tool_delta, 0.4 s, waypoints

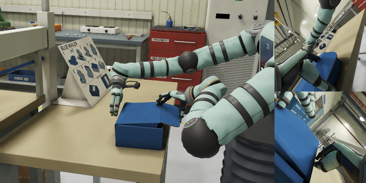R -63 394 1015, -5 91 -42, -10 -42 -90, 5, tips 13 31 104, 18 48 105, 3 49 105. L 135 373 999, -31 91 27, 68 41 -61, 81, tips 13 11 103, 18 -89 104, 3 -90 105. Base. Camera 1255, 1 29 96, 100 -4 0

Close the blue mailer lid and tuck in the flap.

R501500500500500500502t500499500i500501500m500500500 L501500500496500500500t498499500i499499500m500500501 B500500500
